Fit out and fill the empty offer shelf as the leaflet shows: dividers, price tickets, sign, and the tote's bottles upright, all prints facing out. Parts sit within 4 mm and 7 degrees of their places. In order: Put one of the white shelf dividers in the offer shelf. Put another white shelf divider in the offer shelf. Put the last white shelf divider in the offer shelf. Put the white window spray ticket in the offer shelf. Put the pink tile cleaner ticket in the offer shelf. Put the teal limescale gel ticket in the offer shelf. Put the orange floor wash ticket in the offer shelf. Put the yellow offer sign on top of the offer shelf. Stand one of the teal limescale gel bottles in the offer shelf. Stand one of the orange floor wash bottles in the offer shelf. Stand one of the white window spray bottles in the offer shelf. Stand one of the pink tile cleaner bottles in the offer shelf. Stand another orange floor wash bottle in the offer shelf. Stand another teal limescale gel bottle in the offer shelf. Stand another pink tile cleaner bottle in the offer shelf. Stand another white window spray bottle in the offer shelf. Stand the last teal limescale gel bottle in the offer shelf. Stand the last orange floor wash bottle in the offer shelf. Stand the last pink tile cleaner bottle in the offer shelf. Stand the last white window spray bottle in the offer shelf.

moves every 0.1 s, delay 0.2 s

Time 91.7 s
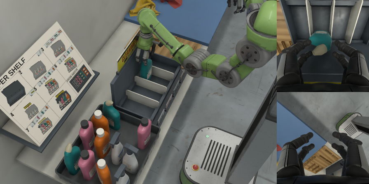C553 R639776613500600500532500405050t518467646i518533647m482533647r482467646e640728536 L508780519500600501455501411061t518538647i518461647m482462647r482537646e561734464

L493463484
L487465469
R500499498 L480473454499501500500
L475483443
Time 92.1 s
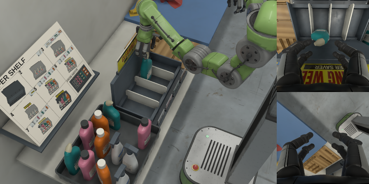C553 R639776613500600500532500405050t518467646i518533647m482533647r482467646e640728536 L507767516500600501455501411061t518538647i518462647m482462647r482538646e560728464

L473494438499501499500
L473502438500501499500
L473507439499502500500
L473508440
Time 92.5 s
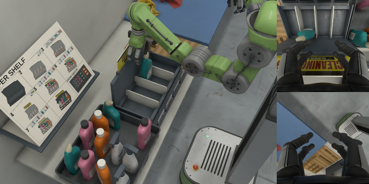C553 R639776612500600500532500405050t519467646i518533647m482533647r482467646e640728536 L497759496500600501454501411061t518538647i518462647m482462647r482538646e557723455

L474508440499501500500
L474509439499501500500
L473510439499502501500
L473510439
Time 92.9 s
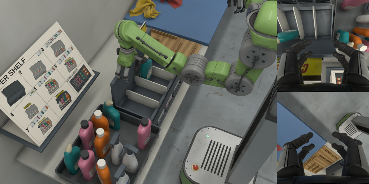C553 R639776612500600500532500405050t518467646i518533647m482533647r482467646e640728536 L486762472500600501452501412060t518538647i518462647m482462647r482538646e554724445

L474511440
L474511441
L473512441500501501500
L473512441
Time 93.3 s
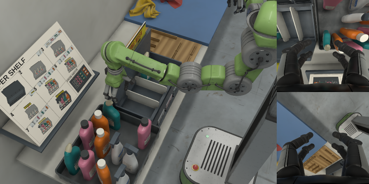C553 R639776612500600500532500405050t519467646i518533647m482533647r482467646e640728536 L474766447500600500451500413060t518538647i518462647m482462647r482538646e548725436

L476511445
L479510451499500501500
L484509463
L489506475
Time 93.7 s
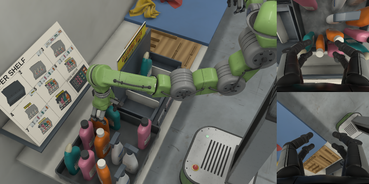C553 R638776612500600500532500405050t518467646i518533647m482533647r482467646e640728536 L463772423501600501450501414060t518538647i518462647m482462647r482538646e539723426

L495503488
hold
hold
hold
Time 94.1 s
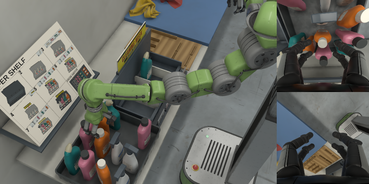C553 R638776612500600500532500405050t518467646i518533647m482533647r482467646e640728536 L458775412500600500450501414060t518538647i518462647m482462647r482538646e534721421

hold
hold
hold
L501500501
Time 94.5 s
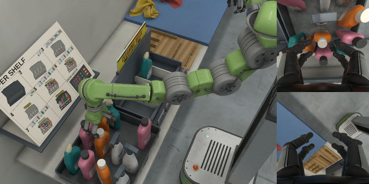C553 R638776612500600500532500405050t518467646i518533647m482533647r482467646e640728536 L458775412500600500450500414060t518538647i518462647m482462647r482538646e534721421

hold
hold
hold
L501504500t500494500i500506500m500506500r500495500
L501511501t500489500i500511500m500511500r500489500
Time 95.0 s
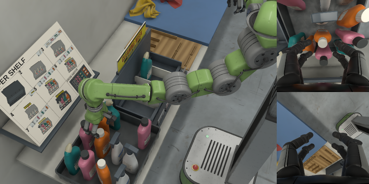C553 R638776612501600500532500405050t518467646i518533647m482533647r482467646e640728536 L458775412500600500450500414060t518538647i518462647m482462647r482538646e534721421

L501519501t500488500i500512500m500512500r500488500
L500523501t500487500i500513500m500512500r500488500
L500520500t500487500i500513500m500513500r500488500
L501514500t500487500i500513500m500513500r500488500
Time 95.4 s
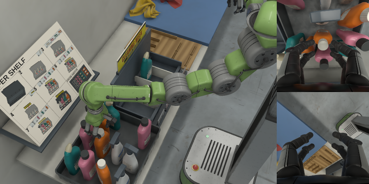C553 R638776612500600500532500405050t519467646i518533647m482533647r482467646e640728536 L458779413500600500450500414042t518529647i518471647m482470647r482529647e534723421

L501507500t500494500i500508500m500512500r500488500
L502503500t500500499i500506500m500506500r500495500
Lt500499499i500502499m500502499
Lt500490497i500511496m500509496r500492496
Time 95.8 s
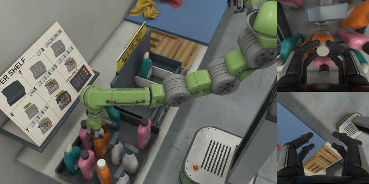C553 R638776612501600500532500405050t518467646i518533647m482533647r482467646e640728536 L457786413500600500450500414014t518515647i518485647m482485647r482516647e534725421

Lt500485494i500517492m500516492r500484492
Lt500484494i500519491m500518491r500481491
Li500519491m500518491
hold
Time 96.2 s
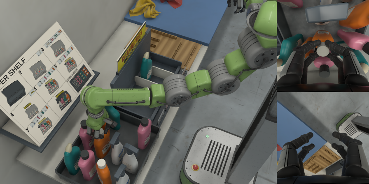C553 R638776612501600500532500405050t519467646i518533647m482533647r482467646e640728536 L458786413500600500450500414007t519511646i518488646m482489646r482512645e534725421

Lm500518492r500483492
hold
L501497500
L501496500
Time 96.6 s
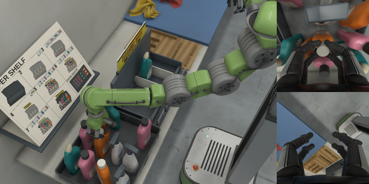C553 R638776612501600500532500405050t518467646i518533647m482533647r482467646e640728536 L457787413500600500450500414005t519510646i518489646m482490645r482511645e535725421

hold
hold
hold
L502487500
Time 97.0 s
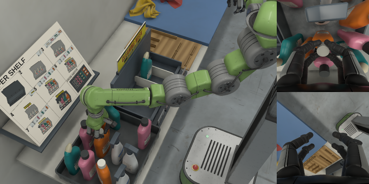C553 R638776612501600500532500405050t518467646i518533647m482533647r482467646e640728536 L457786413500600500450500414005t520510646i518489646m482490645r482511645e535725421

L505476502
L516466511
L529463521t499486494i500521490m500520491r500480491
L539464531500499499500t499484492i500524488m500522489r500478489
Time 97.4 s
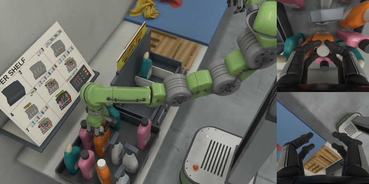C553 R638776612501600500532500405050t518467646i518533647m482533647r482467646e640728536 L458782413499600500450500414005t520510646i518489646m482490645r482511645e535724421

L544468539m500523488r500477489
L546473545m500521489r500478489
L544477548501499498500t498486493i500522489m500520490r500480490
L539482552501498498500t498487494i500521490m500518491r500481491
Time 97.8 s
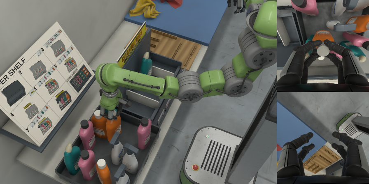C553 R638776612501600500532500405050t518467646i518533647m482533647r482467646e640728536 L472768424499600500451499413004t520509646i518489646m482491645r482511645e547727427

L535486555501498498500i500520491r500482492
L531489558500498499500t498488494i500519491m500517492
L529490560500498499500r500483492
L529490561t498488495i500518492m500516493r500483493
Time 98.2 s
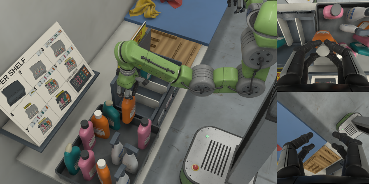C553 R639776612501600500532500405050t518467646i518533647m482533647r482467646e640728536 L489760448499600500453500412005t520510646i518489646m482491645r482511645e560726434

L530489560501499499500t498489495r500484493
L531488560501499499500i500517492m500515493
L531487558r500485493
Re500501500 L532487557501499499500t499490496i500515494m500513494r500487495e508483519
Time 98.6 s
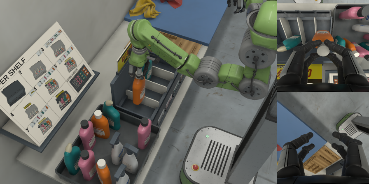C553 R638776612501600500532500405050t518467646i518533647m482533647r482467646e640728536 L501756472499600500455499411005t520510646i518489646m482491646r482511646e566723441

Re500502500 L532487557t499491496i500514494m500512495e506485521
L532487558r500488495
L531488558t498492497i500513495m500511496r500489496
Re500501500 L529489559501499500500t498493497i500512495m500510496r500490496e500490530
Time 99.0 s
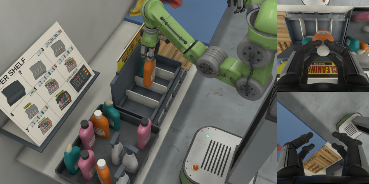C553 R639776612501600500532500405050t518467646i518533647m482533647r482467646e640728537 L512752493500600500456499410005t520510646i518489646m482491646r482511646e570717449

L526493559i500511496m500509496r500491496
L518500561t499494498i500509497m500508497r500492497
L509507561t499495498i500508497m500506497r500493497
L498516553t499496498i500507497m500505498r500494498
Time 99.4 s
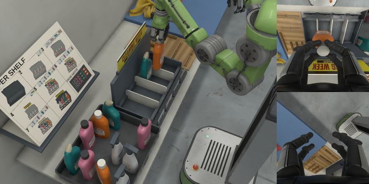C553 R639776612501600500532500405050t519467646i518533647m482533647r482467646e640728537 L525749521500600499457499410006t520510646i518489647m482490646r482512646e570713462

L490523542t498497499i500506498r500495499
L489524525502499500500i500505498m500503499r500496499
L493518511r500496499
L497510502i500504499r500497499
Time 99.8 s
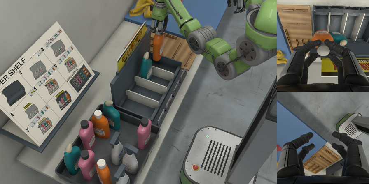C553 R638776613501600500532500405050t518467646i518533647m482533647r482467646e640728536 L524757542501600498457499410007t520511647i518488647m482490646r482512647e564716479

Lt499497499m500502499r500498499
Li500503499
Lt499498499m500501499
Lr500499500
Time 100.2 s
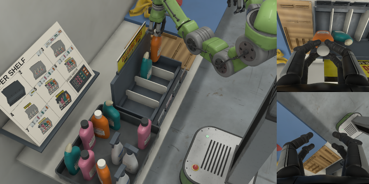C553 R639776612500600500532500405050t519467646i518533647m482533647r482467646e640728536 L522761544500600500457500410007t520511647i518488647m482489647r482512647e563719481

Li500503499
L500498498m500501500
L500499497
hold
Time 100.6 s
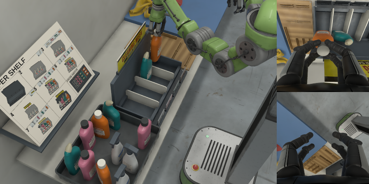C553 R639776613500600500532500405050t518467646i518533647m482533647r482467646e640728536 L522761544500600500457500410008t520511647i518488647m482489646r482513647e563719481

L500499497
hold
Li500502499
L500500499
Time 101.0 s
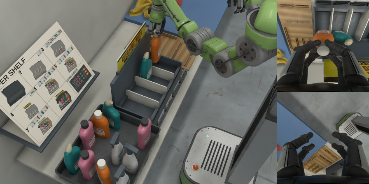C553 R639776612500600500532500405050t519467646i518533647m482533647r482467646e640728536 L522762543500600500457500410008t520511647i518488647m482488647r482513647e563719481

L500505501500501500500
L499512502500502500500
L498521502500503501500
L498527502
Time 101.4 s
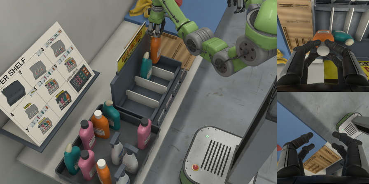C553 R639776612500600500532500405050t519467646i518533647m482533647r482467646e640728536 L522764544500600500457500410008t520511647i518487647m482488647r482513647e563719481

L498529502500502500500
L498526502501502500500
L499520501
L500514500
